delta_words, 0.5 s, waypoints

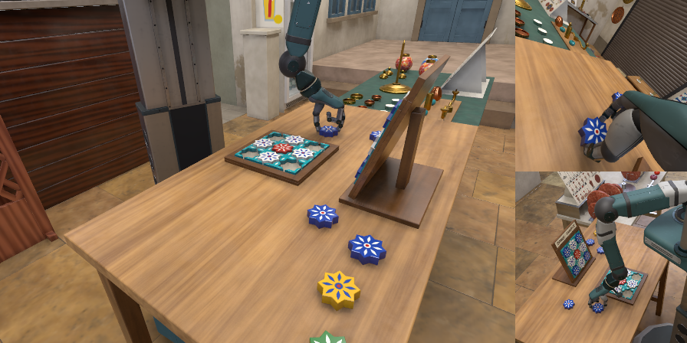R 212 370 922, 3 100 9, 99 -2 -14, 29, tips 14 16 124, 14 76 125, 7 44 68. Base. Camera 392, -2 49 87, 100 4 0

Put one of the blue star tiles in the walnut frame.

R left 15 up 31 near 6 tipaway 1 cw 3 close 15t501505499i500495500m500500500 B500500500
